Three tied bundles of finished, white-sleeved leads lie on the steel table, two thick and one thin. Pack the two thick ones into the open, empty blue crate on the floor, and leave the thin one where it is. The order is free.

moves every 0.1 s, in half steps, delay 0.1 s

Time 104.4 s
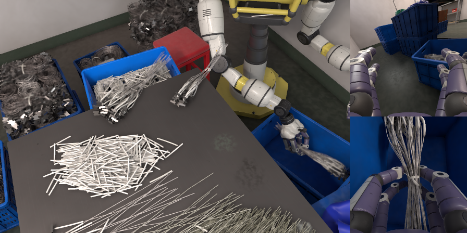C550 R665949536539582458427499432000t529489732i529508729m471501732r471483734e545847643 L761888558478507403406523523202t529617735i529383734m471383734r471617734e712871736

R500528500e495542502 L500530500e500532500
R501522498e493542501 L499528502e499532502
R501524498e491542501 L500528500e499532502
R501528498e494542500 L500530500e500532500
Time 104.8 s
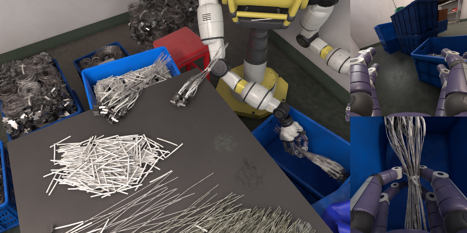C550 R665956536539582457427499432000t529489732i529508729m471501732r471483734e544854643 L761894558478507403406523523202t529617735i529383734m471383734r471617734e712877736

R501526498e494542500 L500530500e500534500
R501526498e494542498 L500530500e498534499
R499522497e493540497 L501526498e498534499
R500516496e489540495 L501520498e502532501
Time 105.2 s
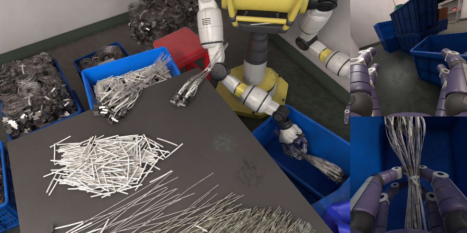C550 R665962536539581457427499432000t529489732i529508729m471501732r471483734e543862643 L761900558478507403406523523202t529617735i529383734m471383734r471617734e712883735

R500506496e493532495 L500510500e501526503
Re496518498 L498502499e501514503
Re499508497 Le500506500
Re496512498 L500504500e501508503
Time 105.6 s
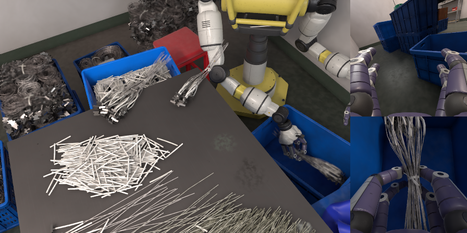C550 R665963535539582458427499432000t529489732i529508729m471501732r471483734e543864642 L761901557478507403406523523202t529617735i529383734m471383734r471617734e712885735

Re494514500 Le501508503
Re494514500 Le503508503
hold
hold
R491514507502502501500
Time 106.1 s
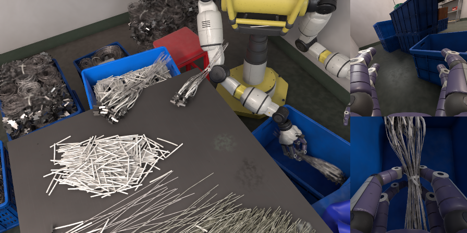C550 R665963535539582458427500432000t529489732i529508729m471501732r471483734e543864642 L761902558478507403406523523202t529617735i529383734m471383734r471617734e712885735

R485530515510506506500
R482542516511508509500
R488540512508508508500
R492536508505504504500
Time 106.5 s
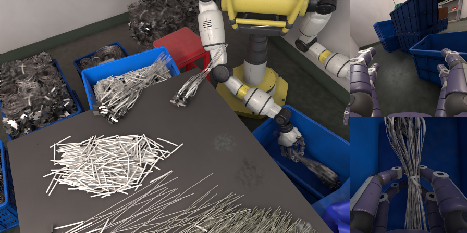C550 R662972539530589465424500435000t529489732i529508729m471501732r471483734e551862641 L761902558478507403406523523202t529617735i529383734m471383734r471617734e712885735

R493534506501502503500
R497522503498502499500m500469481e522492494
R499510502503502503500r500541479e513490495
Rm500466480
